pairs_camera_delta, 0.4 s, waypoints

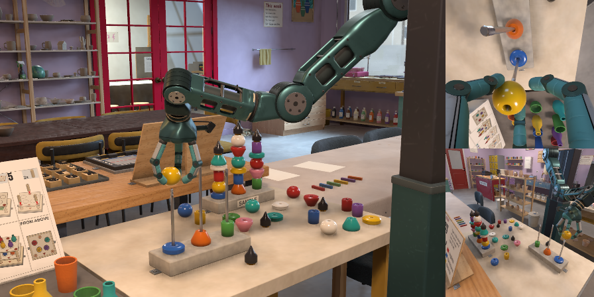R -113 71 1290, -5 97 22, 4 22 -97, 46, tips 0 -34 152, 21 12 149, -31 18 152. Base. Camera 549, -1 -98 -19

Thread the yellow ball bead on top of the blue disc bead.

position x=+2 y=+10 z=+3 rotation rx=+0.0 ry=-0.1 rz=+0.0 grip=-15 thumb thumb_x=+0 thumb_y=+8 thumb_z=-2 index index_x=+1 index_y=+0 index_z=+1 middle middle_x=+11 middle_y=-7 middle_z=-3 | base forward=+0 left=+0 turn_left=+0.0
